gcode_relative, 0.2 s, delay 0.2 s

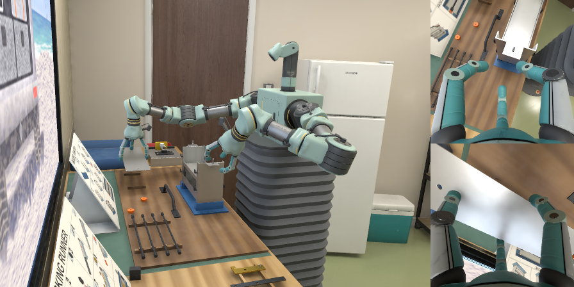R 646 -305 132, 0 -14 -99, 0 99 -14, 124, tips 0 -83 146, 56 28 151, -59 29 152. L 404 219 240, 22 -62 -75, -69 -64 33, 56, tips 0 36 146, 31 -18 146, -31 -18 147. Base. Camera 831 1426 611, -31 -92 -23, -95 31 4

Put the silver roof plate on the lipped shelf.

T1 G91 G1 X-10.6 Y7.1 Z27.9 A0.9 B0.0 C0.5 S108.8
T2 G91 G1 X0.3 Y-0.1 Z-0.1 A0.0 B0.0 C0.0 S56.7
